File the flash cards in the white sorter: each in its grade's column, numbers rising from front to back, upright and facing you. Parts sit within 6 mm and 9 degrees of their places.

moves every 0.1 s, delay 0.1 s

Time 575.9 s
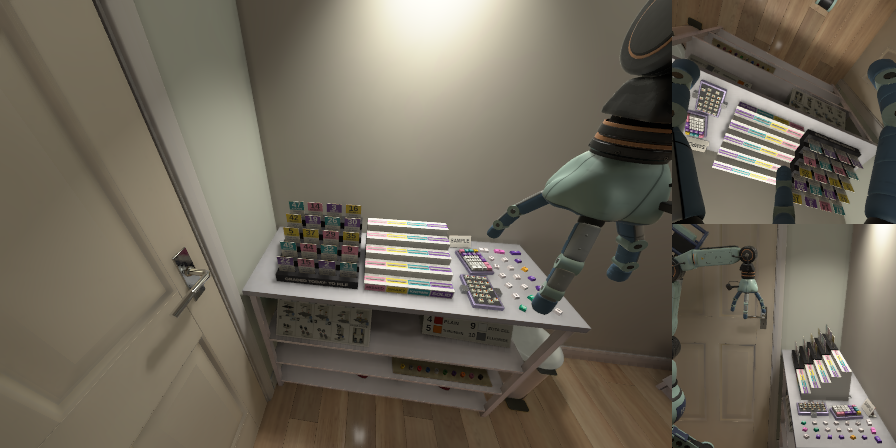C534 R573557307500600500402500518142t500418647i571541647m429541647e553515225 E511534

hold
R500498500
R500492500e500493500
R500485500e500485499
R500479500e500480499
R500476500e500480501
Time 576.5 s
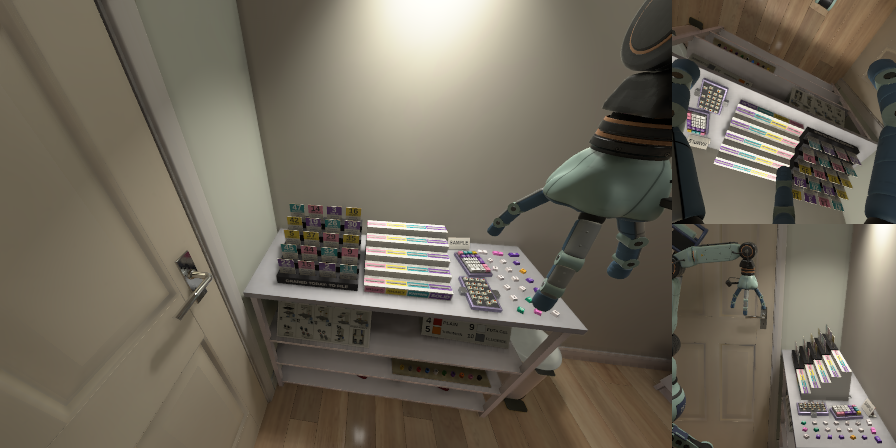C534 R573556308500600500402500518142t500418647i571541647m429541647e553515226 E511534

R500475500e500480501
R500477500e500480501
R500478501e500480500
R500479501e500479500
R500479500e500479500
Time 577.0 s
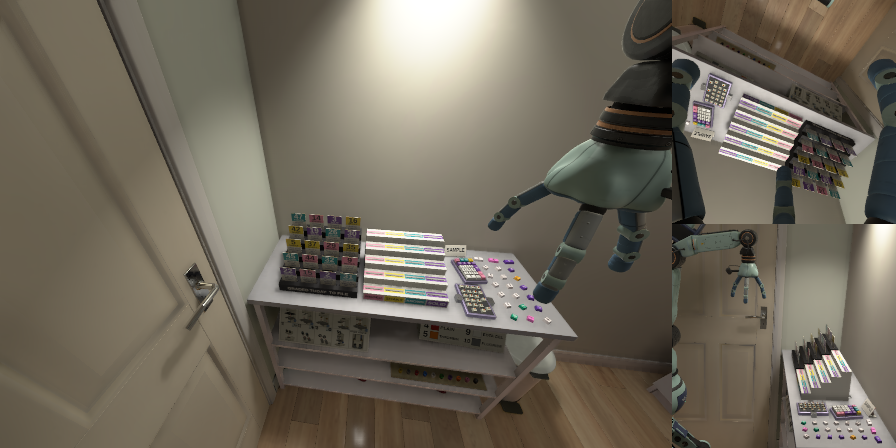C534 R573554309500600500402500518142t500418647i571541647m429541647e553516227 E511534

R500478500e500479499
R500480500e500479499
R500481501e500478499
R500481501e500477499
R501484500e499476497
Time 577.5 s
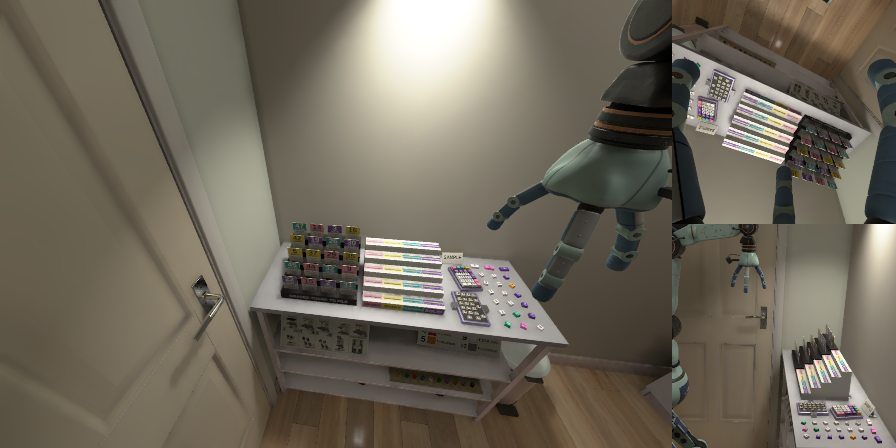C534 R573555310500600500402500518142t500418647i571541647m429541647e553514228 E511534

R501492500e499483497
R500499500
hold
hold
hold
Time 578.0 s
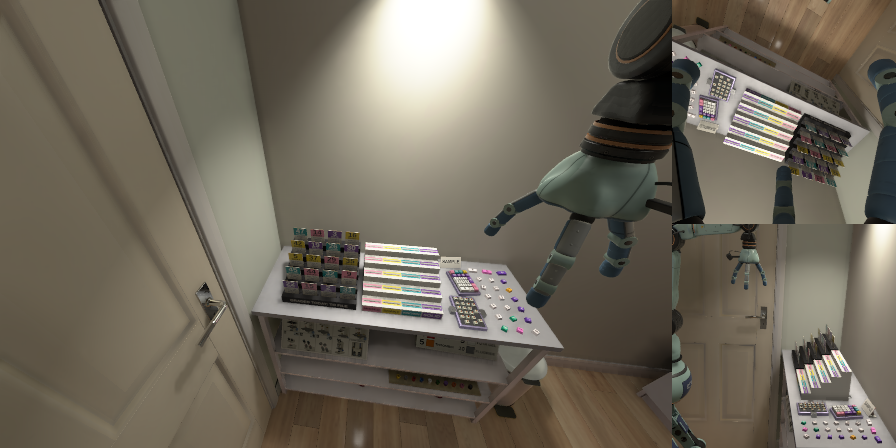C534 R573557310500600500402500518142t500418647i571541647m429541647e553514228 E511534

hold
B501501500
B505504501
B511510502
B518515502
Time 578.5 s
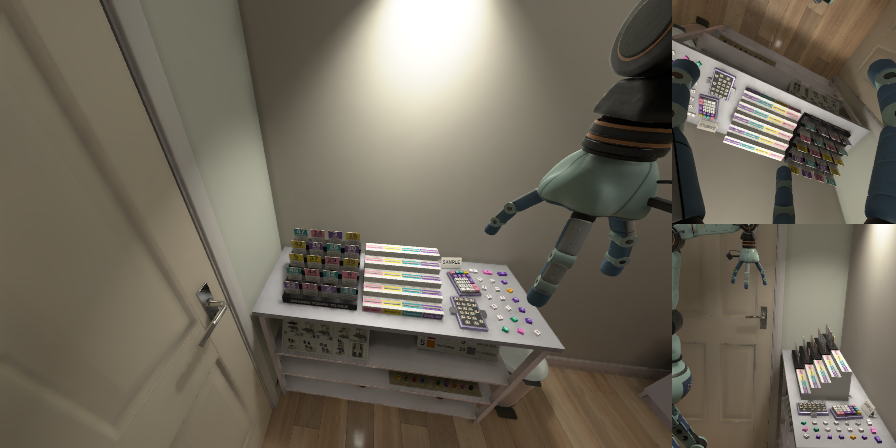C534 R573557310500600500402500518142t500418647i571541647m429541647e553514228 E511534

B523521503
B528525504
B533529505
B536531505
B538534505
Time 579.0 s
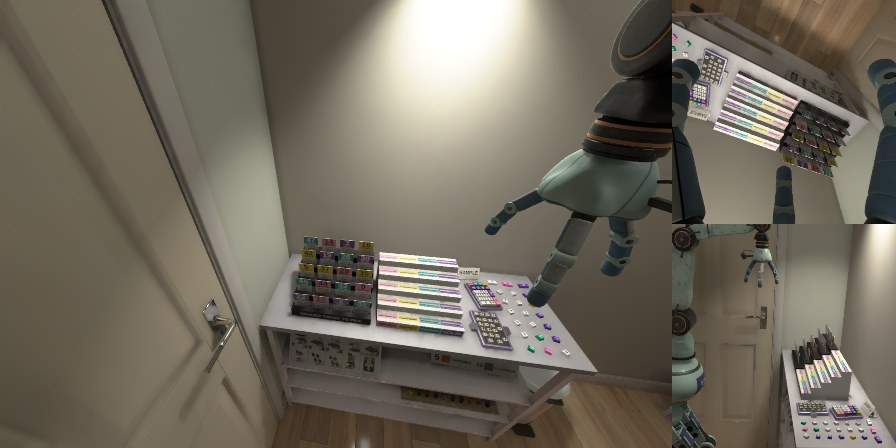C534 R573557310500600500402500518142t500418647i571541647m429541647e553514227 E511534

B540536505
B542537506
B542536506
B540535506
B538534505
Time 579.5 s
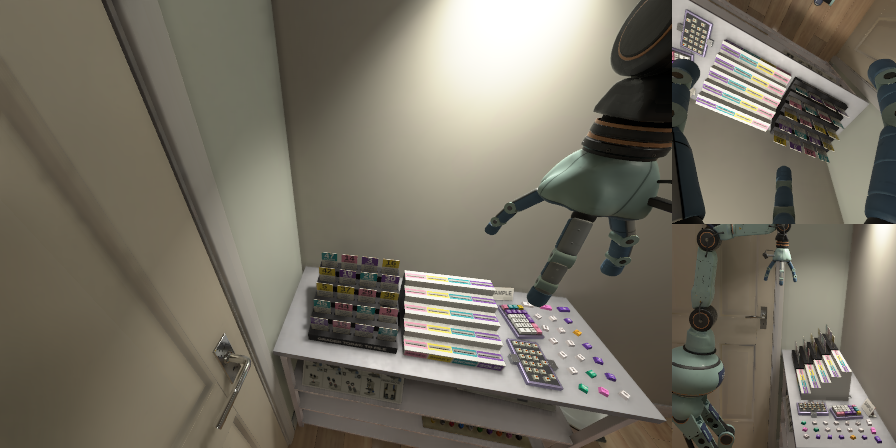C534 R573557310500600500402500518142t500418647i571541647m429541647e553514227 E511534

B535532505
B532528505
B528524504
B522519503
B516515502
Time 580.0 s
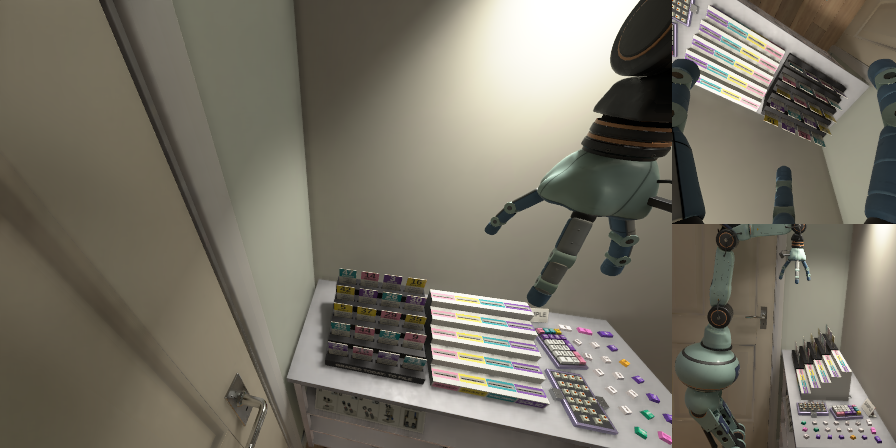C534 R573557310500600499402500518142t500418647i571541647m429541647e553514227 E511534

B510509501
B505504501
hold
hold
hold
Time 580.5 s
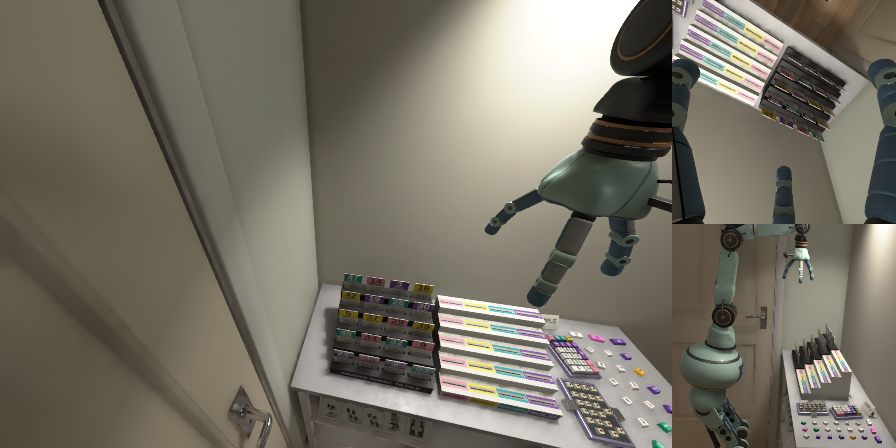C534 R573557310500600500402500518142t500418647i571541647m429541647e553514228 E511534

hold
hold
hold
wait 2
E493503
E471513
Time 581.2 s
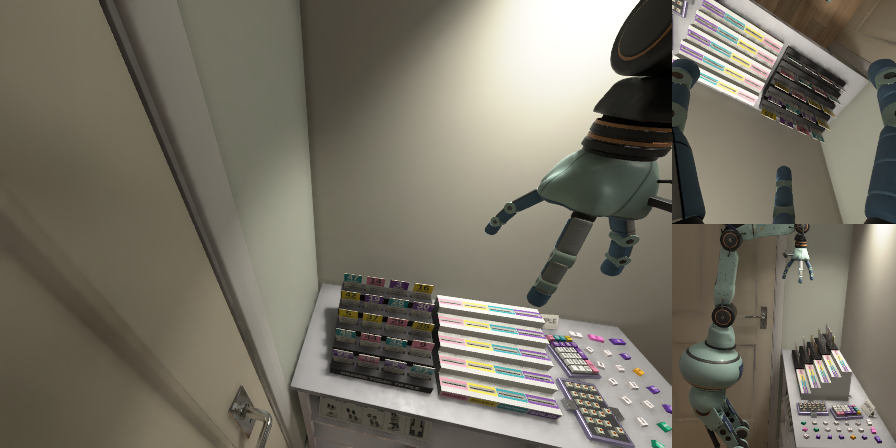C534 R573557310500600500402500518142t500418647i571541647m429541647e553514227 E511534

E439528
E407543
E387552
E385553
E402545
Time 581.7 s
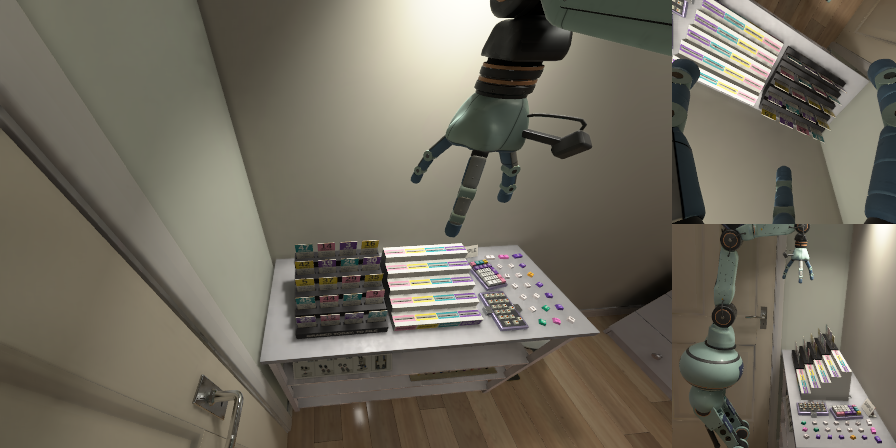C544 R536553333500600500402500479142t500418647i571541647m429541647e549510249 E488544

E435529
hold
hold
hold
hold
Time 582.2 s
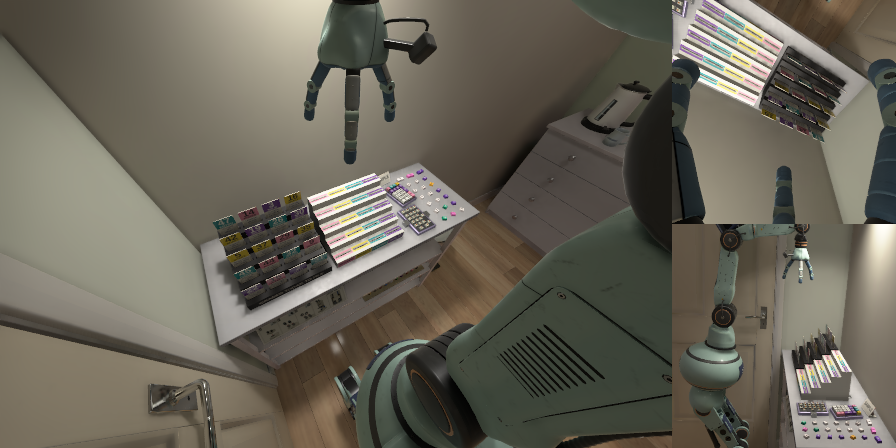C552 R505550340500600499412500452142t500418647i571541647m429541647e542508264 E471552

hold
hold
R498505500500505500500t500503500i497498500m503498500
R496511499500511500500t500512500i490494500m510494500
R494516498500513500500i490494500m510494500
R492520498500513500500t500510499i491495499m509495499
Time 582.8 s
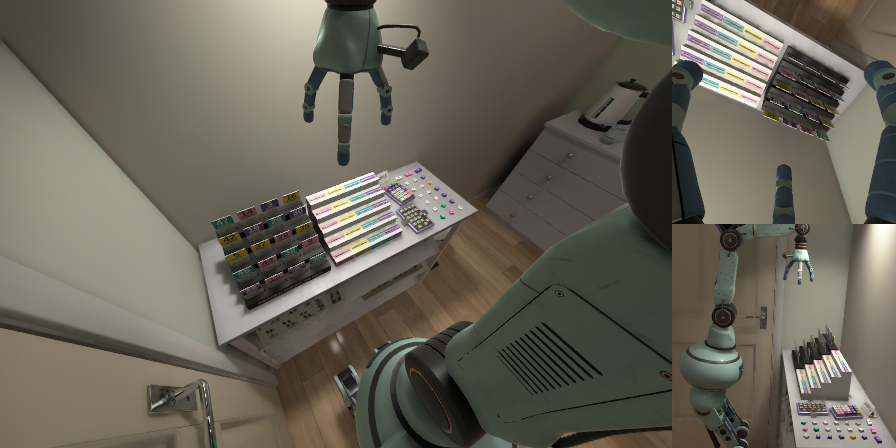C552 R504554340500600499408500461131t500426647i564537647m436537647e542508263 E471552

R491523498500513500500t500506500i491495500m509495500
R491525498500513500500t500505500i490495500m510495500
R491525498500513501500t500505500i490494500m510494500
R491525498500513501500t500507500i490494500m510494500
R491525498500513500500t500508500i490494500m510494500
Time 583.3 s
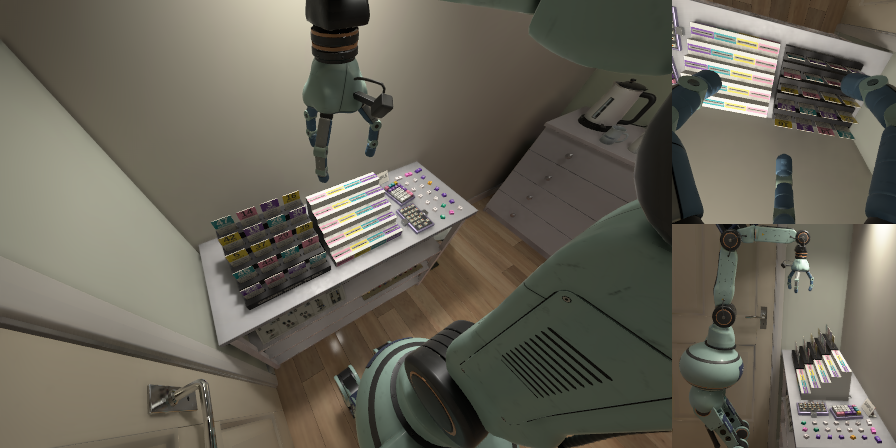C552 R499567339500600499401500484102t500437647i549529647m451528647e542508264 E471552

R490525498500513500500t500508500i490494500m510494500
R490525498500513500500t500508500i490494500m510494500
R491525498500513500500t500509500i490494500m510494500
R491525498500513500500t500509500i489494500m511494500
R491525498500513500500t500511500i489494500m511494500
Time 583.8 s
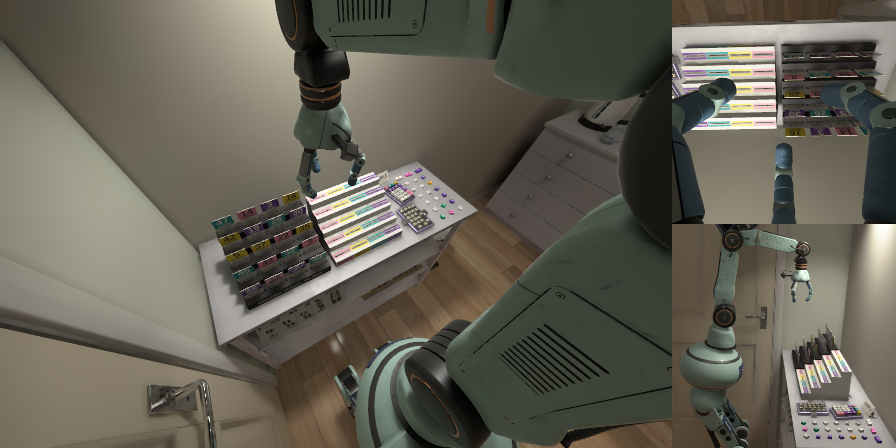C552 R493582338500600499401501512067t500452647i533519647m467519647e541508266 E471552

R491525498500512501500t500512500i489494500m511494500
R491525498501512501500t500512500i489494500m511494500
R491525497500513500500t500512500i489494500m511494500
R491525497500513500500t500513500i495497500m505497500
R490525498500513500500t500513500i496497500m504497500
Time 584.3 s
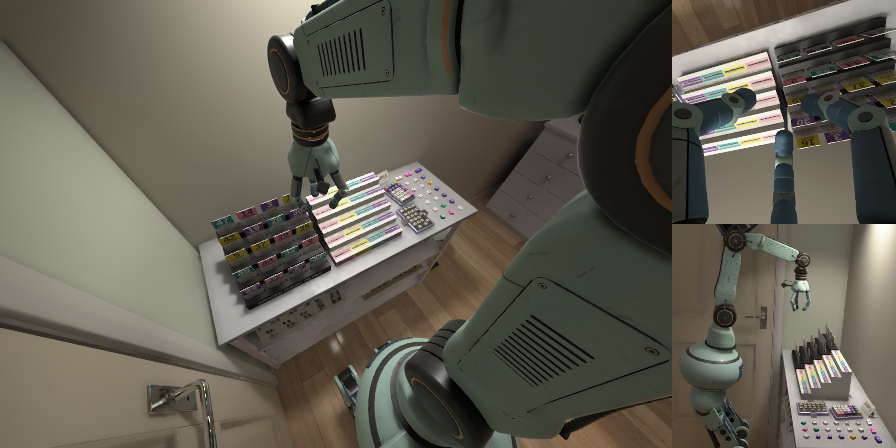C552 R488596336500600500407500535031t500471647i518511647m482511647e539509270 E471552

R490525498500513500500t500507500i498498499m502499499
R491526498500513501500t500503498i493496497m507496497
R491525498500513501500t500504500i499500500m501499500
R491525498500513500500t500504499i497498499m503498499
R490525498500512500500t500506498i494497497m505497497
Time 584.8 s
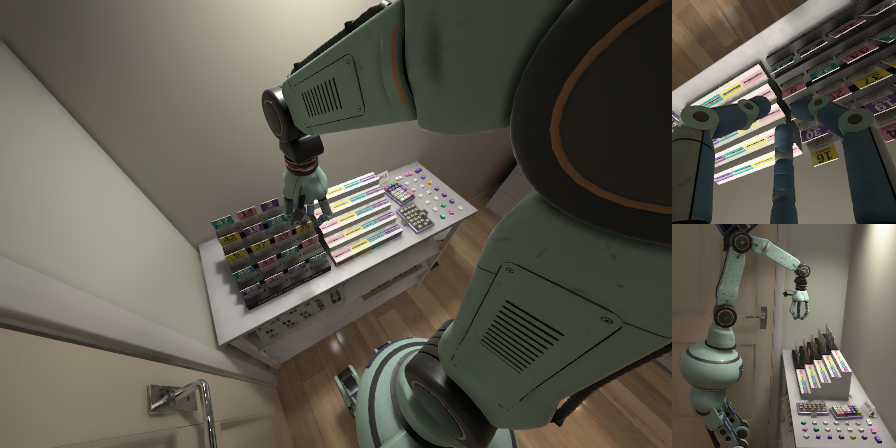C552 R483608335500600500417500555019t500480646i514508646m486508646e534510275 E471552

R490525498500512500500t500499500i501501500m499501500
R491525498500513500500t500500501
R491525498500513501500i505503502
R491525497500513501500m498501501
R491525498501513500500
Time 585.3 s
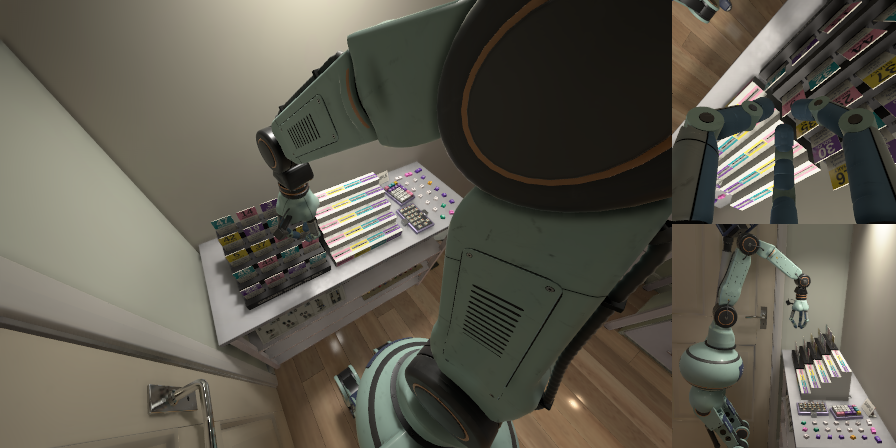C552 R478622334500600499432500574019t500482646i515509646m485509646e528512281 E471552

R490525498501513500500
R490525498500513500500
R491525498500511501500
R491525498500507501500
R491524498
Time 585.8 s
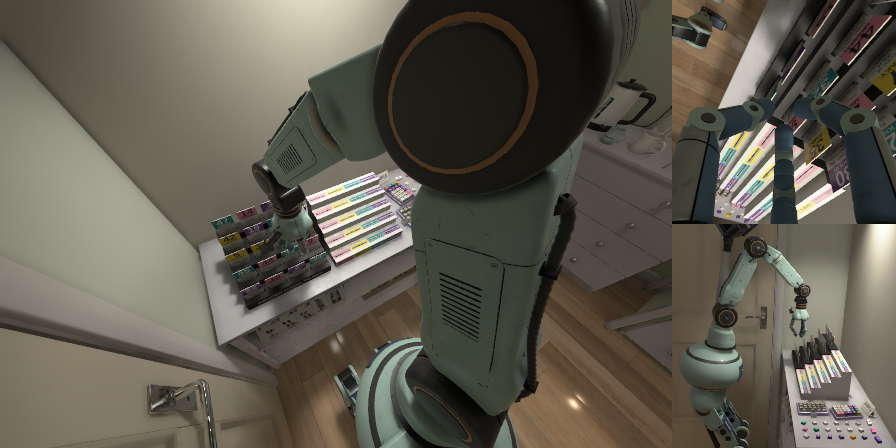C552 R473636333500600500451500587020t500482646i516509646m485509646e520517288 E471552

R491522498
R492520498
R494515499
R496510500
R499505499
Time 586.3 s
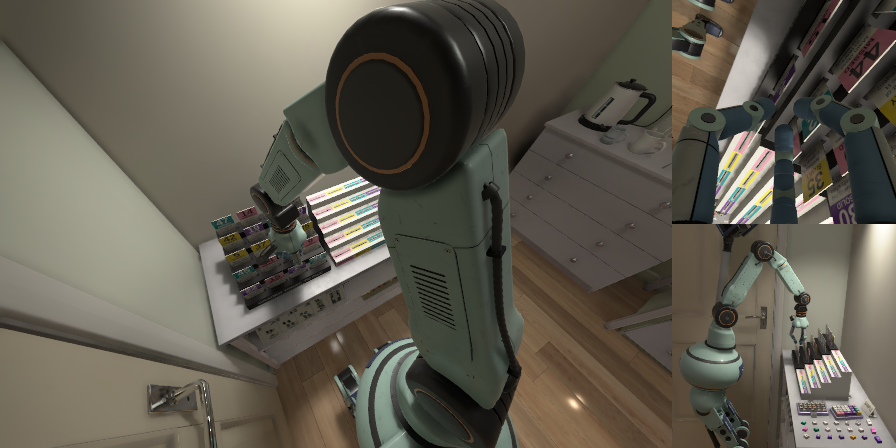C552 R469647332500600500452500588020t500482646i516509646m485509646e514520292 E471552

hold
R500500500
hold
R500502501
R500511502
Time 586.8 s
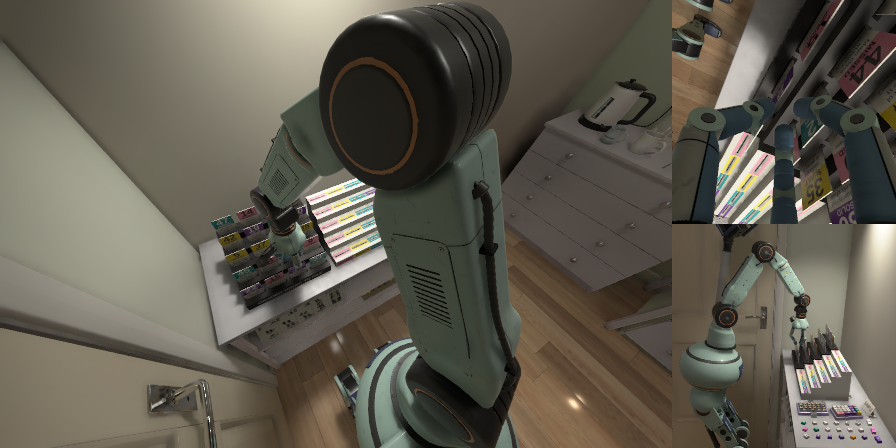C552 R469648332500600500452500587020t500482646i516509646m485509646e513521293 E471552

R501520503
R501520502
R501517501t500505500i497498500m503498500
R500515500
R500514500t500505500i496498500m504498500
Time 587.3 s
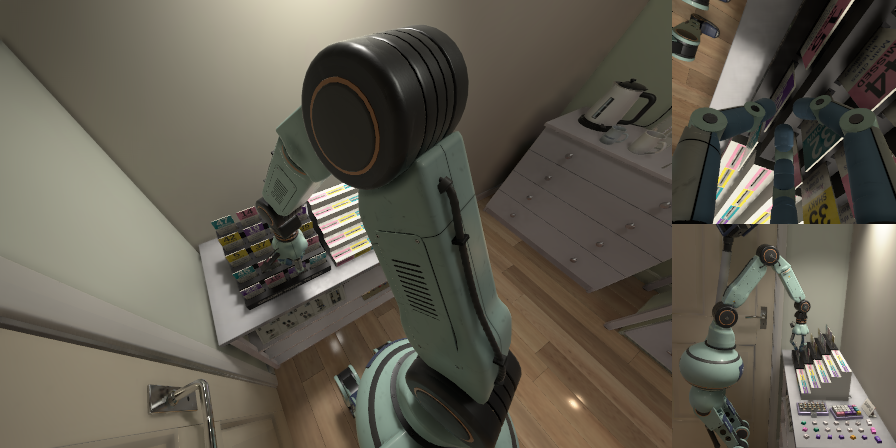C552 R469657333500600500452500588015t500486646i514508646m487508646e509525298 E471552

R500509500t500504500i496498500m504498500
Rt500503500i496498500m504498500
Rt500501500i499499500m501500500
Rt500504498i495497497m505497497
R500498500t500507496i492495495m509495495
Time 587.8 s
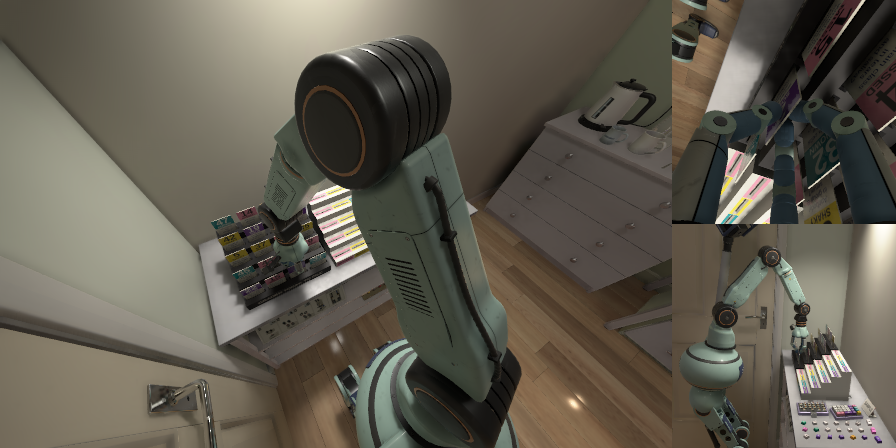C552 R469660333500600500452500588004t500490646i508505645m492505645e508526299 E471552

R500488500t500509496i490494494m510494494
R500477500i493495496m507495496
R500465500
R501456500
R505451502m506494496
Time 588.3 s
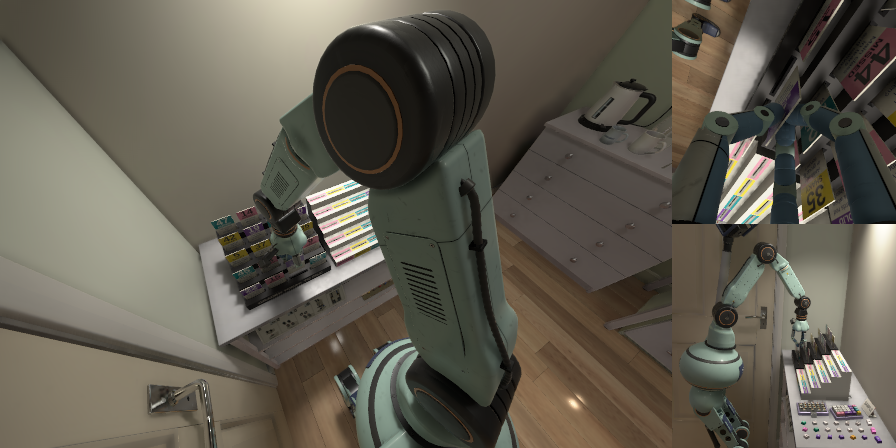C552 R470643333500600500451500587000t500492646i507505644m494505645e515520292 E471552

R511450506
R523460514499500499500
R535474520
R543492525
R545506526
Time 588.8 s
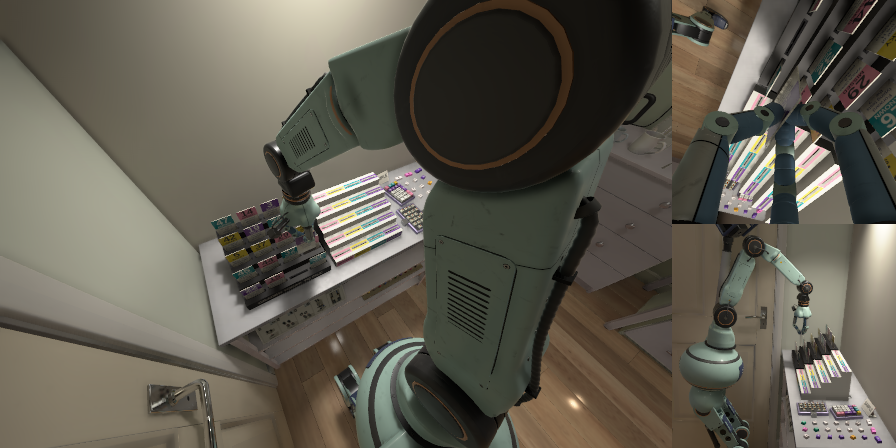C552 R484628341500600499452501587000t500491646i507505644m494505645e527514285 E471552

R546512526
R546514526500500499500
R546515526i495494497
R546515526500500498500
R546514526
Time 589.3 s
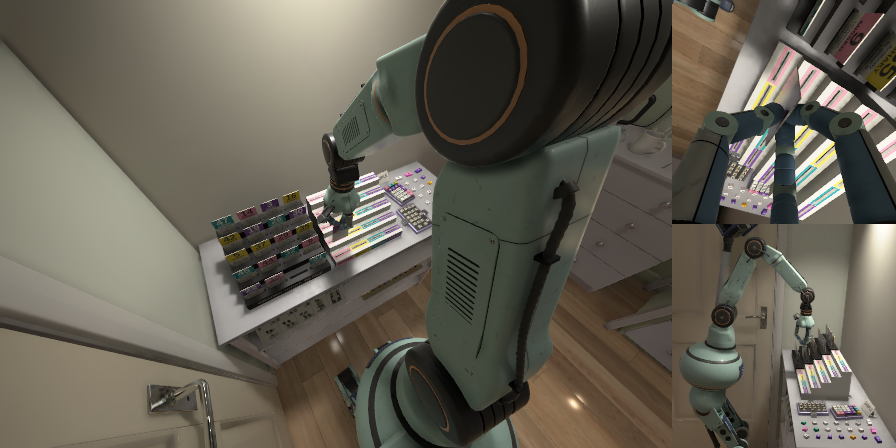C552 R509635355500600498451502587000t500491646i507505645m494505645e531516293 E471552

R547514527500500499500i493495495
R547515527
R547515527500500499500
R547514527
R545514526500500499500
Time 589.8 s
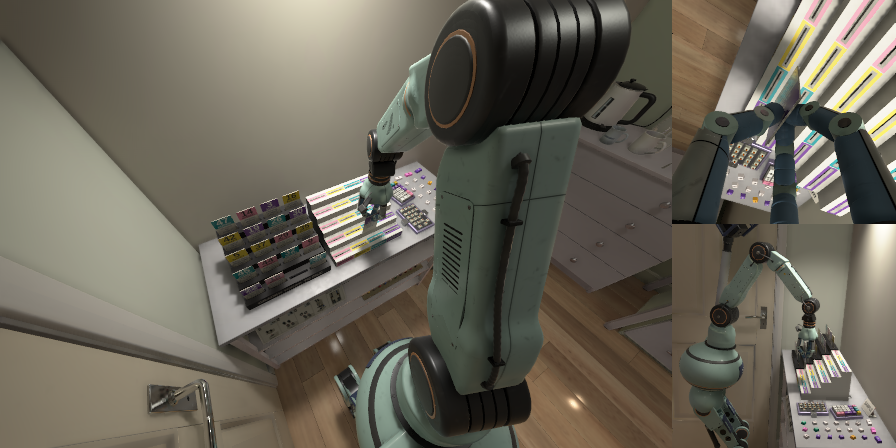C552 R534642370501600497451503587000t500491646i506505644m494504645e537522306 E471552

R541513523
R536511520500500499500
R528508516
R519506511500500499500
R509503506
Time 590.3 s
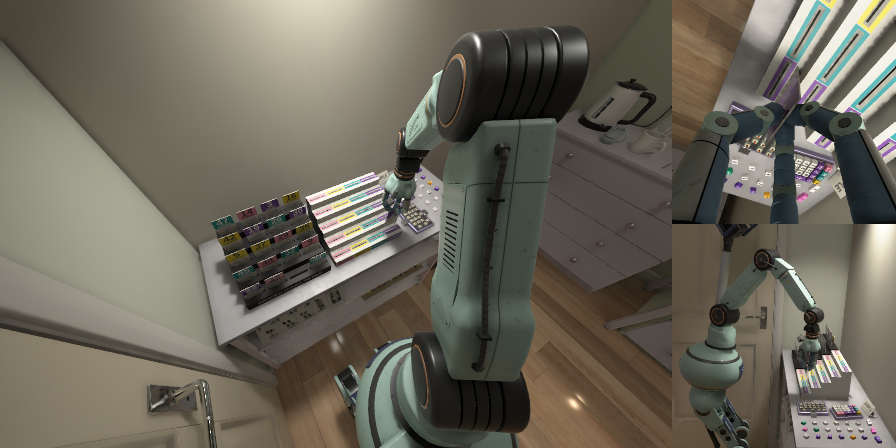C552 R552648379501600496451504587000t500491646i506505644m494504645e543528316 E471552

R503501502500500499500i494495496m507495495
hold
hold
R500508498499500499500
R501515496
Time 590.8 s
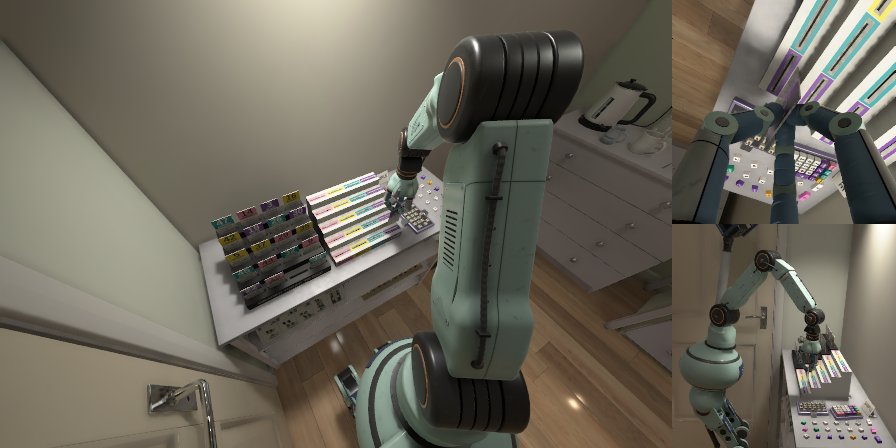C552 R553649380502600496451505587000t500491646i506505644m494505644e544529317 E471552

R501515497
R501512498499500500500
R500511499
R500510500
R500512500
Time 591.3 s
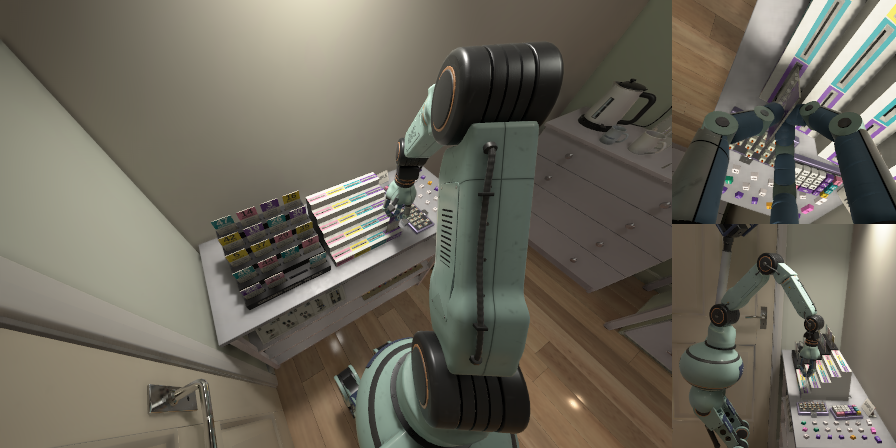C552 R553656379503600494451506587000t500491646i506505644m494505644e544532320 E471552

R500513500
R500508500
R500503500
hold
hold
Rt500506497i495496497m505496497
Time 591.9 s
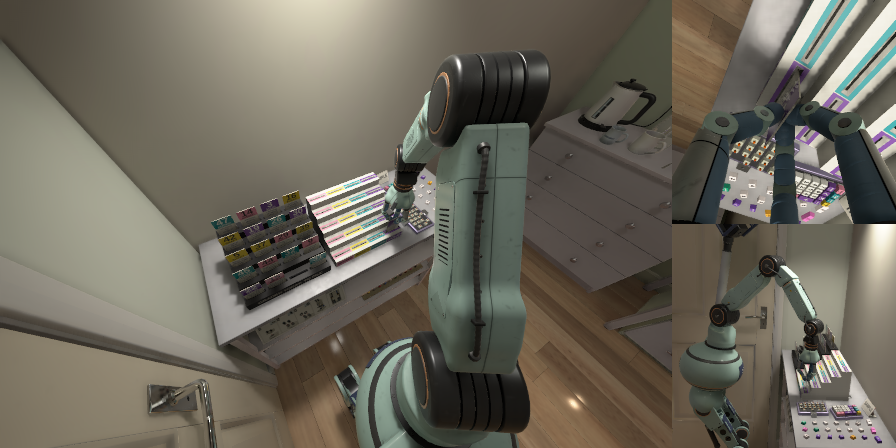C552 R553660379503600494451506587002t500491646i507505645m494505645e544534322 E471552

Rt500502499i498499499m502499499
Rt500499500i501501500m499501500
Rt500497500i503501500m497501500
Rt500495500i504502500m496502500
Rt500492500i506502501m494502501
Rt500494500i505502501m494503501
Ri504502501m495502501
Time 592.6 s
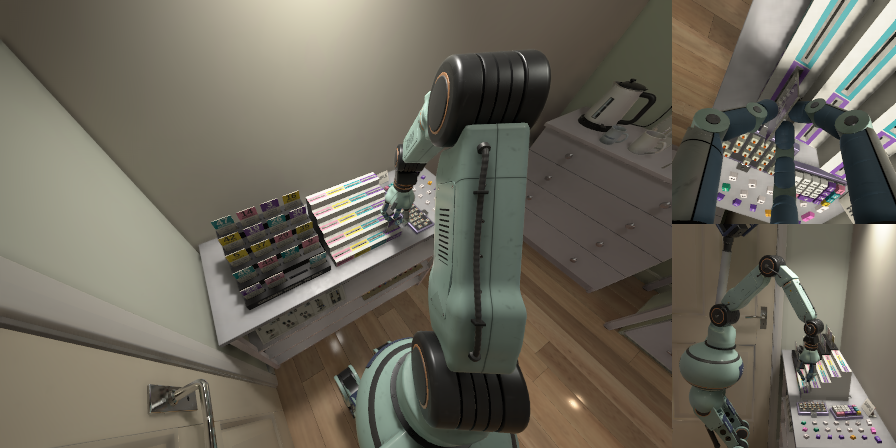C552 R553660379503600494451506587015t500483646i512508645m488508645e544534322 E471552

Ri503501501m497501501
R500499500i502501501
R500497500
R500491500
R500484500
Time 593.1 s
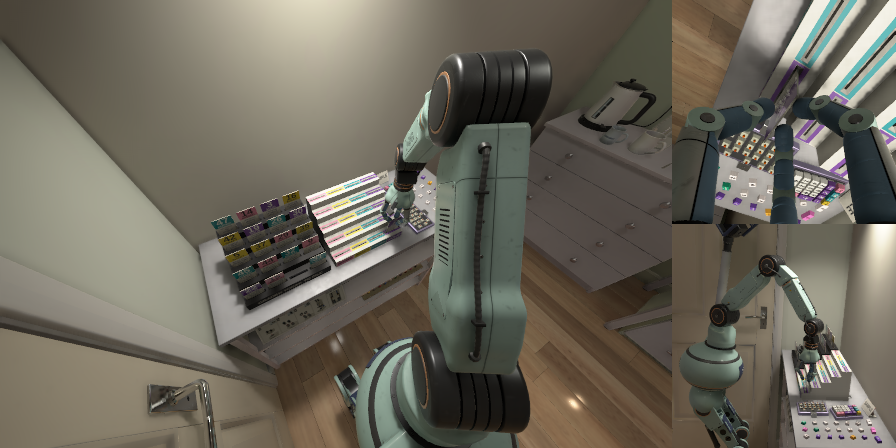C552 R553658379503600495451506587019t500482646i515509646m485509646e544533321 E471552

R496474499
R490468499501500500500
R478467499
R465469498
R455474497500500501500
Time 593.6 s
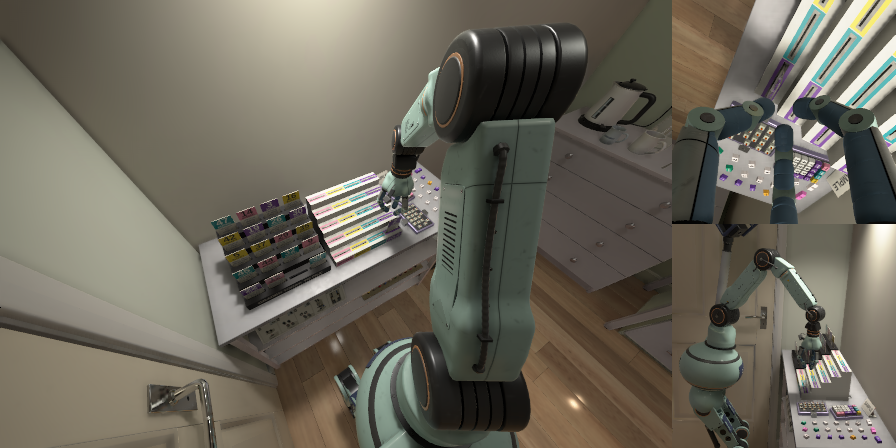C552 R541641378503600496451505587019t500482646i515509646m485509646e540525312 E471552

R450479497501500501500
R448484497
R447486497
R447489497
R446490497500500501500
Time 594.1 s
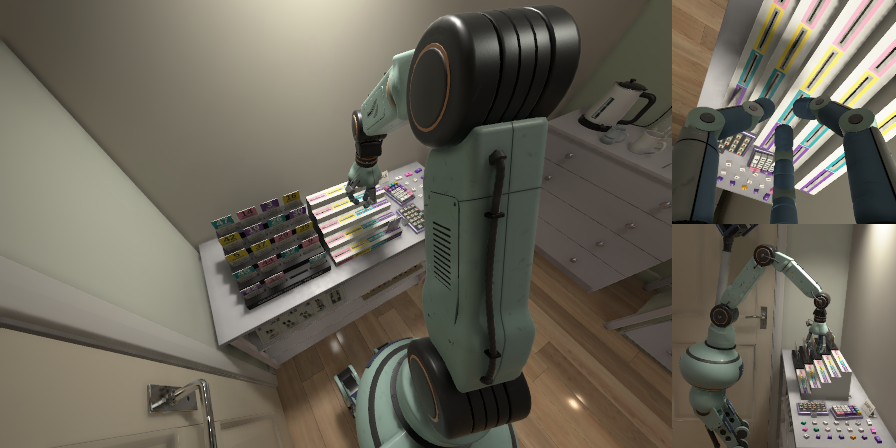C552 R516633376503600497452504587019t500482646i515509646m485509646e530523307 E471552

R446490497501500501500
R446490497
R445490497
R446491497501500502500
R446491496
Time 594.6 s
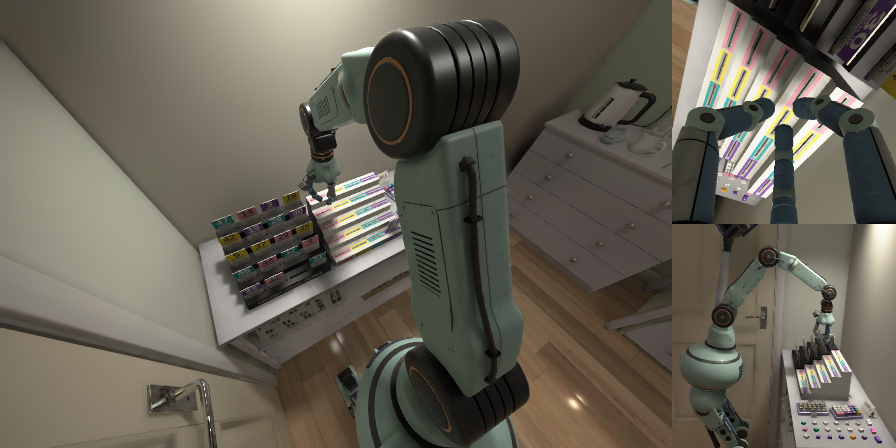C552 R486628375502600498452503587020t500482646i515509646m485509646e520526306 E471552

R446491496
R446491497
R447492498
R452493497501500501500
R458495497
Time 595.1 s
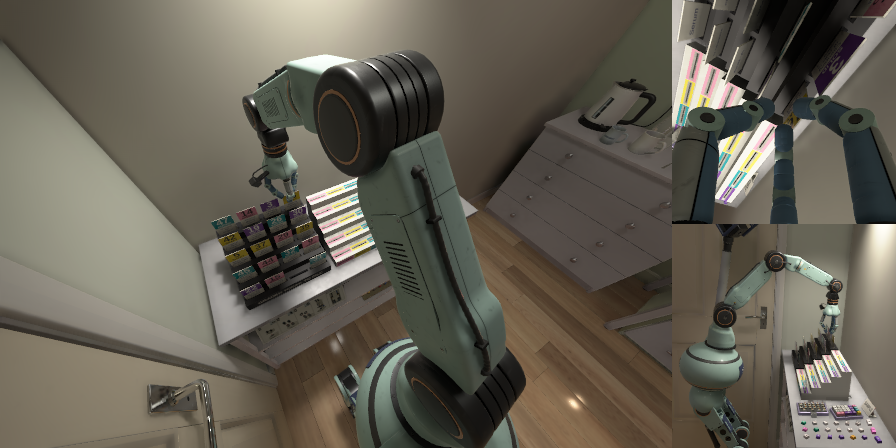C552 R458623373501600499452501587020t500482646i515509646m485509646e508532308 E471552

R468498498
R478501499501500501500
R489502500
hold
R500500500
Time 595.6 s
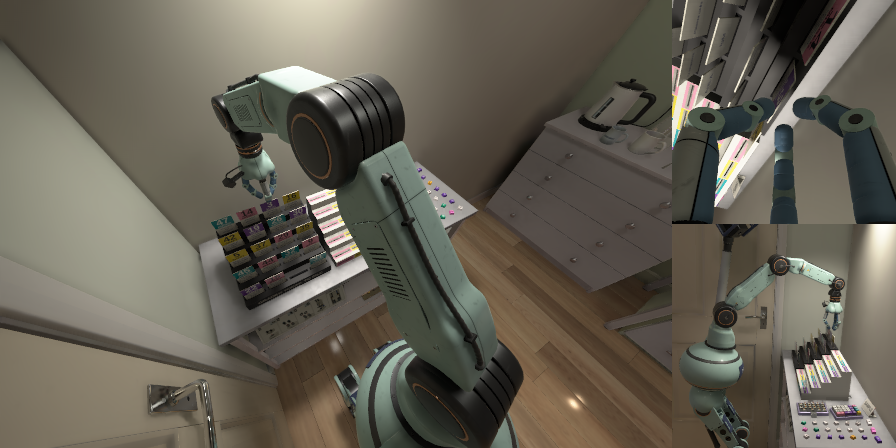C552 R447623372501600500452500588020t500482646i515509646m485509646e502536309 E471552

hold
R500501500
R500508500
R501515500499500501500t500504500i496498500m504498500
R500518501
R500515501t500504500i496497500m504498500
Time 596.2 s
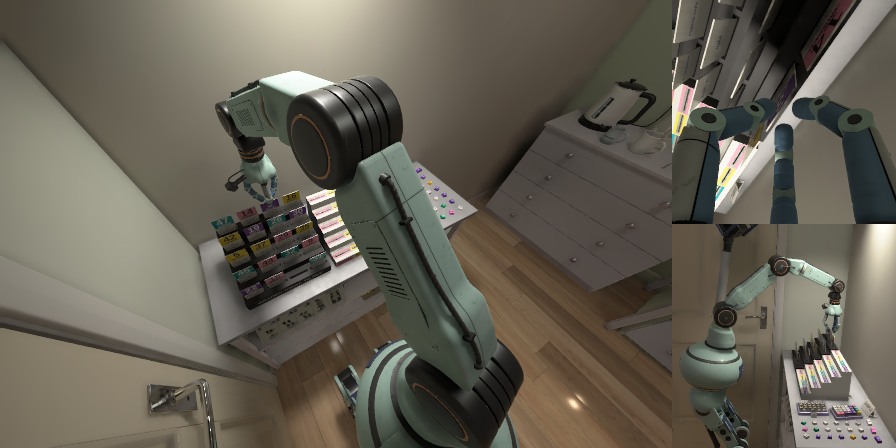C552 R447628372500600499452500587014t500485646i513508647m487507647e502538310 E471552

R500509500t500504500i496497500m504498500
Rt500504500m503498500
Rt500501500i497499499m502498499
Rt500504498i493496496m507496496
R500498500t500507496i489494494m510494494
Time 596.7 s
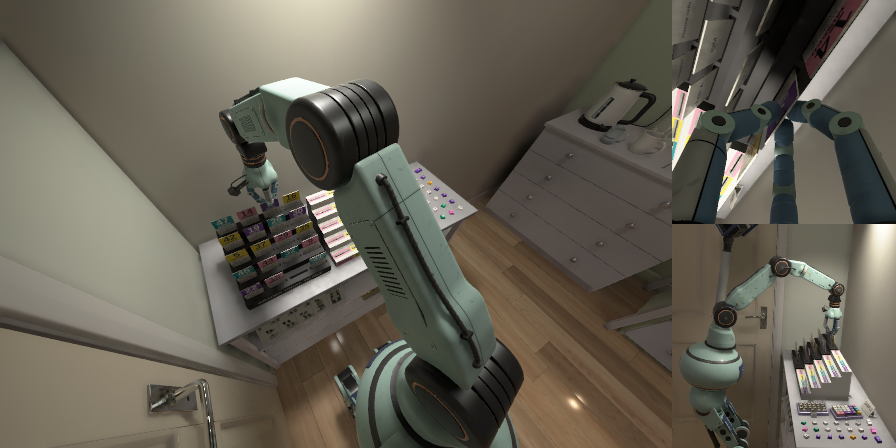C552 R447631372500600500452500587002t500489646i507504645m493504645e502538311 E471552

R500489500t500508496i490494494m510494494
R500477500m508495495
R500465500
R501457500
R506452501
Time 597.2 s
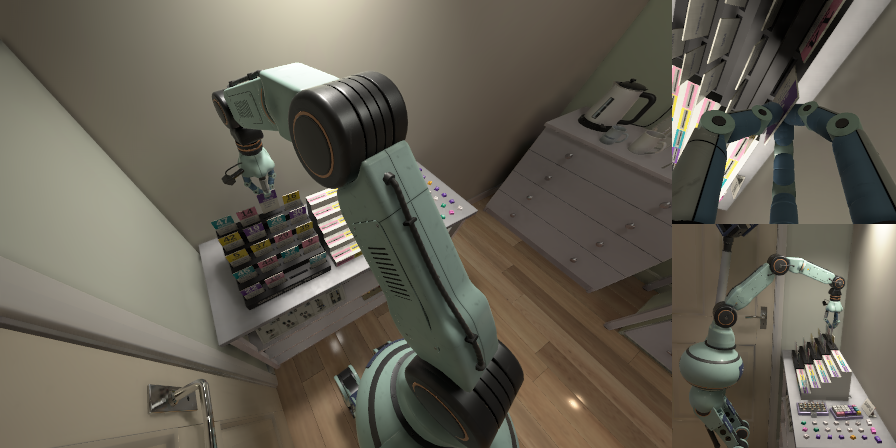C552 R448614373499600500451500587000t500490645i506504645m494504645e504535308 E471552

R513451502
R527464504499500499500
R541482507
R548501509499500499500
R550515509
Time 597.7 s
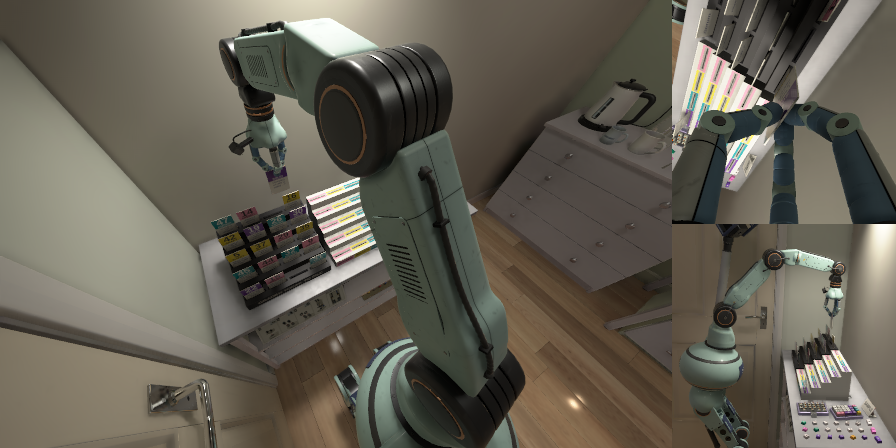C552 R467603376500600498451501587000t500490645i506504645m494504645e513527305 E471552

R548523508499500499500
R548524508
R549523508499500499500
R550523508
R549522509
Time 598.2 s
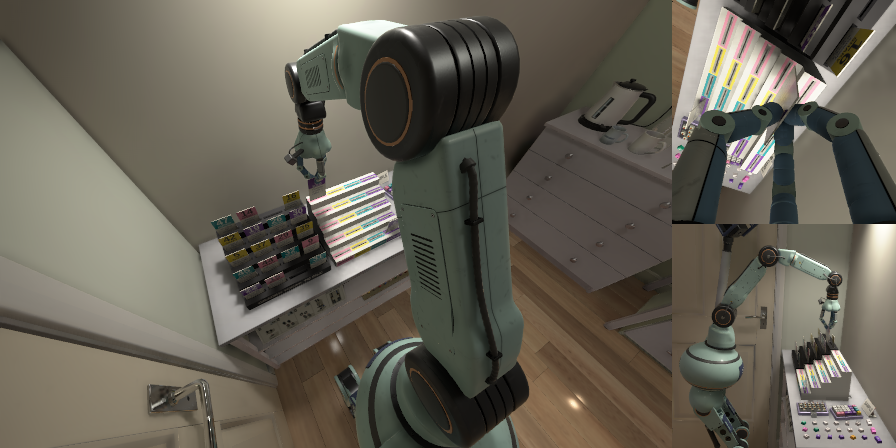C552 R491614380501600497452503587000t500490645i506504645m494504645e523524306 E471552

R549523509499500499500
R548523508
R548523508
R549522508500500498500
R549522508
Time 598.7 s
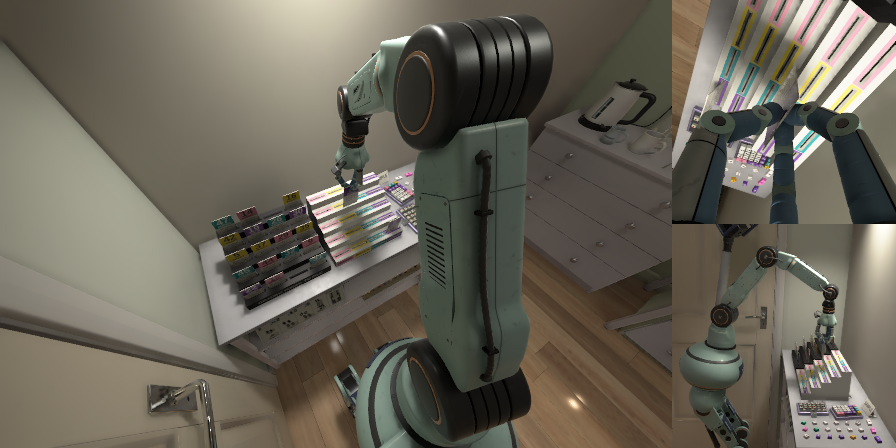C552 R517627384502600496452505587000t500490645i506504645m494504645e531525310 E471552

R548523508499500499500
R547522508
R544521508499500499500
R539518507
R529514505
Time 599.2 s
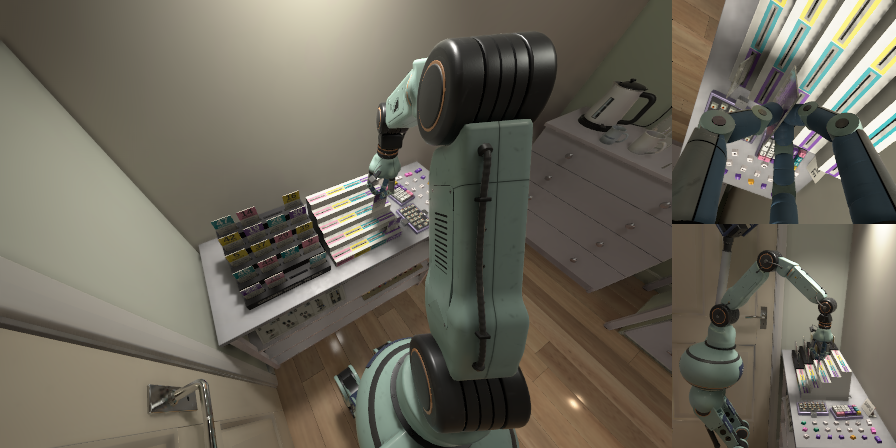C552 R543639389502600494452506587000t500490645i506504645m494504645e540530318 E471552

R520509503500500499500
R510504502
R503501501500500499500
hold
hold
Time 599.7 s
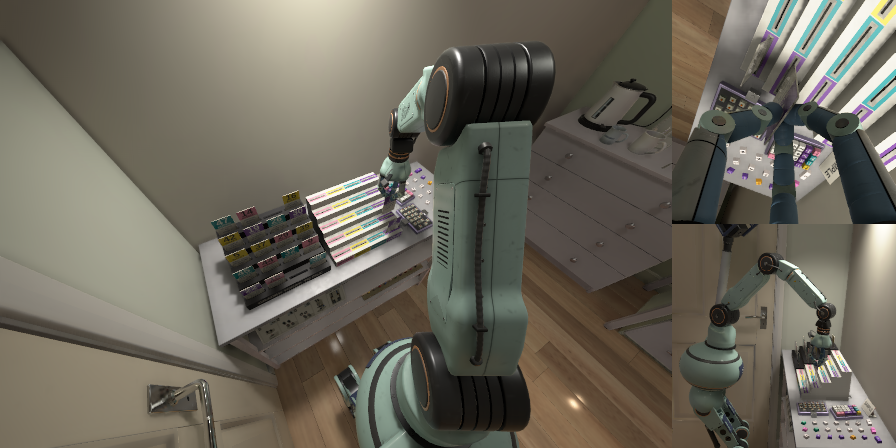C552 R547641389503600494452507587000t500490645i506504645m494504645e542531319 E471552

R499507500
R498515500500500501500
R499516500
R500512500
R500510500501500500500
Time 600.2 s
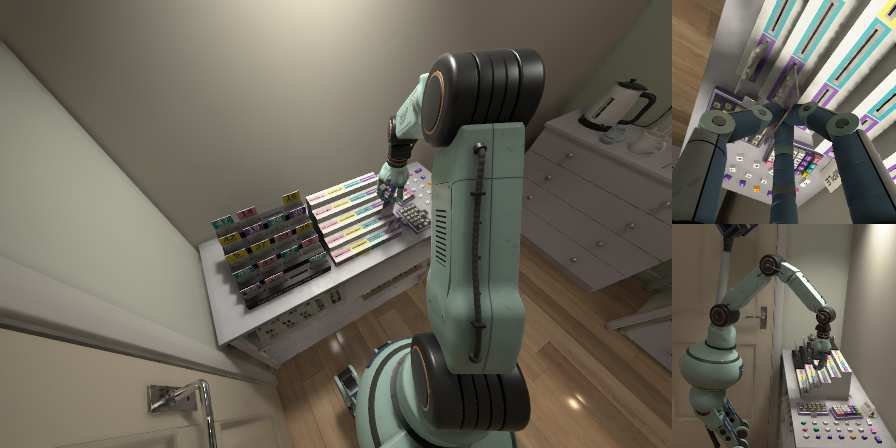C552 R547647389503600494452507587000t500490645i506504645m494504645e542534322 E471552

R500510500
R500512500
R500513500
R500508500
hold
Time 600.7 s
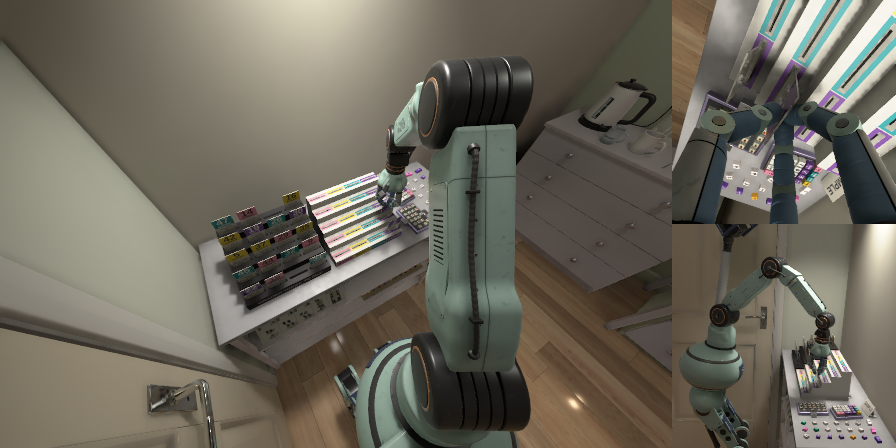C552 R547652389503600494452506587000t500490645i506504645m494504645e542536324 E471552

hold
Rt500505498i494496497m506497497
Rt500502499i498499499m502499499
Rt500499500i501501500m499501500
Rt500497500i503502500m497501500
Rt500495500i504502500m496502500
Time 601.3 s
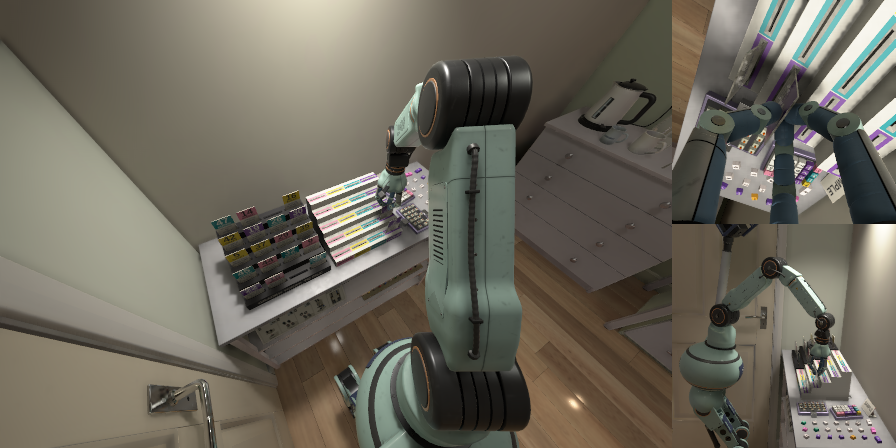C552 R547652389503600494452506587005t500487646i508505645m492505645e542536324 E471552

Rt500493500i507503501m494503501
Rt500496500i506503501m494503501
Rt500498501i505503501m496503501
Rm497502501
hold
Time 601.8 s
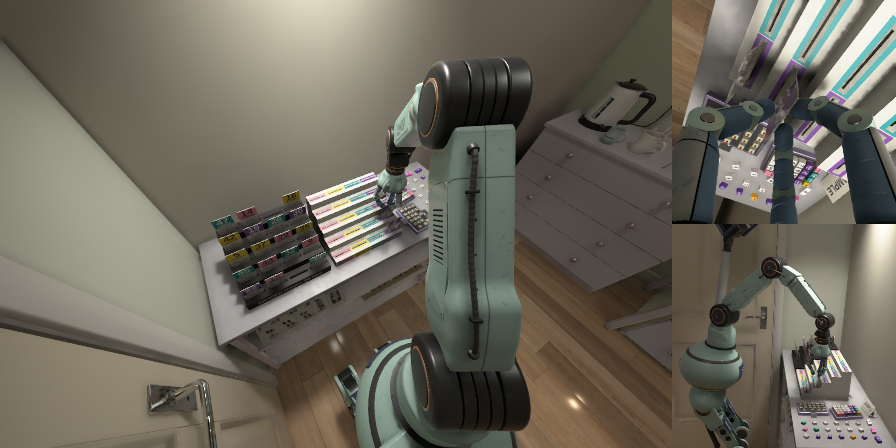C552 R547652389503600494452506587019t500482647i515509646m485509646e542536324 E471552

R500498500
R500491500
R499484499
R494477498
R487473496
R475475492
